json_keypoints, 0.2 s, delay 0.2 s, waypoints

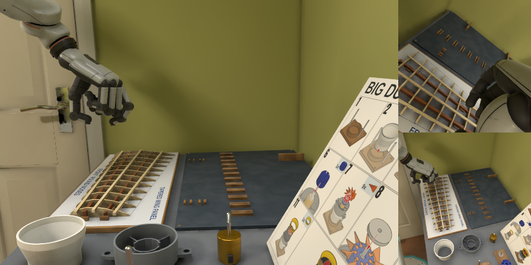R 422 297 136, -9 2 -100, 98 -17 -9, 25, tips 23 34 155, 23 100 157, 9 62 106, -14 57 94, -30 55 85. Base. Camera 535 -631 288, 15 97 -19, 99 -16 -3
{"arm": {"points": [432.7, 295.2, 255.7, 399.8, 300.9, 138.2, 444.4, 293.3, 134.2], "thumb": [23.2, 33.9, 154.5], "index": [23.5, 99.6, 156.6], "middle": [8.8, 61.6, 105.6], "ring": [-14.0, 57.0, 93.7], "little": [-30.3, 55.4, 84.6]}, "base": [0.0, 0.0, 0.000]}

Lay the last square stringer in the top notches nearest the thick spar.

{"done": true}
